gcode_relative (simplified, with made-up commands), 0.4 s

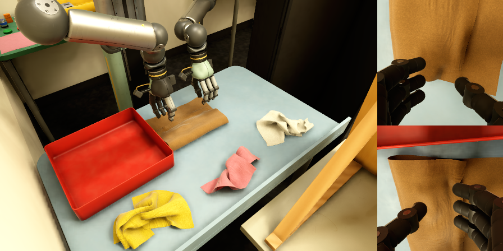R 366 -98 87, 22 -1 -98, -98 -1 -22, 31, tips 0 -25 145, 23 23 147, 0 24 147, -23 24 147. L 366 74 86, 22 0 -97, -97 0 -22, 35, tips 0 27 145, 23 -26 147, 0 -26 146, -23 -26 147. Base. Camera 974 -440 714, -58 41 -70, 60 80 -2

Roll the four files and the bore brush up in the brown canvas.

T1 G91 G1 X17.2 Y-0.4 Z-0.6 A-0.1 B4.0 C0.0 S39.2
T1 M100 (thumb) 0.0 -3.0 0.1
T1 M100 (index) 0.0 2.8 0.1
T1 M100 (middle) 0.0 2.9 0.1
T1 M100 (ring) 0.0 2.9 0.1
T2 G91 G1 X16.5 Y0.4 Z0.1 A0.2 B4.0 C0.0 S45.3
T2 M100 (thumb) 0.0 3.7 0.1
T2 M100 (index) 0.0 -2.7 0.1
T2 M100 (middle) 0.0 -2.5 0.1
T2 M100 (ring) 0.0 -2.5 0.1
